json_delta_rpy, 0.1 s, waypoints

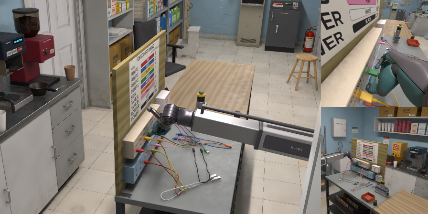R 885 -81 186, 55 3 -84, -6 -100 -8, 10, tips 19 27 103, 18 69 105, 6 37 88, -9 31 78, -18 32 70. Base. Camera 427 1467 1028, 24 -89 -40, -96 -27 2

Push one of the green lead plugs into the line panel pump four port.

{"arm": {"position": {"x": -24.9, "y": 1.0, "z": 19.0}, "grip": 0.13, "thumb": {"thumb_x": -0.4, "thumb_y": -2.1, "thumb_z": 0.8}, "index": {"index_x": 0.5, "index_y": -0.4, "index_z": 0.4}, "middle": {"middle_x": -0.2, "middle_y": 0.3, "middle_z": -0.2}, "ring": {"ring_x": 0.2, "ring_y": 0.3, "ring_z": -0.9}, "little": {"little_x": 0.2, "little_y": 0.0, "little_z": -0.2}}, "base": {"forward": -0.4, "left": -0.2, "turn_left": 0.0}}
